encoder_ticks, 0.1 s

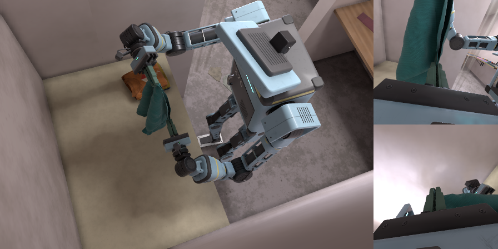R joints 81 6 -18 73 108 -81 -159, 505 3 615, -16 99 -2, 50 6 -86, 3. L joints 33 14 -9 101 102 -75 -56, 451 66 339, 6 -100 3, -100 -6 0, 3. Torso joints 512. Base. Camera 665 547 1670, -20 -32 -93, -95 29 11
2973,2115,1845,2879,3274,1122,242,3,2426,2204,1949,3202,3205,1191,1408,3,512,0,0,2048

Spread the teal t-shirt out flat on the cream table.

2960,2128,1845,2910,3260,1145,279,4,2427,2213,1947,3222,3195,1197,1432,5,512,0,0,2048
